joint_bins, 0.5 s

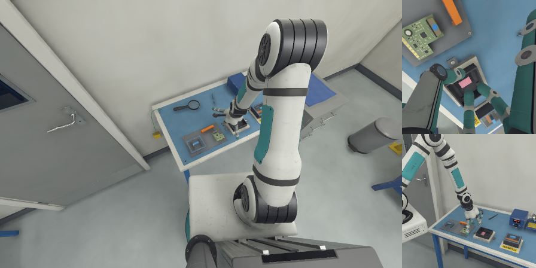R joints 3 36 127 3 -3 50, 548 -25 95, 36 -2 -93, 53 -82 22, 31, tips 0 -24 147, 111 -36 131, 13 19 146, -13 19 147, -112 -36 129. Torso joints 755. Camera 8 182 902, 49 -3 -87, -6 -100 0

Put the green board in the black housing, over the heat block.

105 125 131 119 138 143 49 128 128 128 128 128 128 128 128 128 128 128 128 128 128 128 128
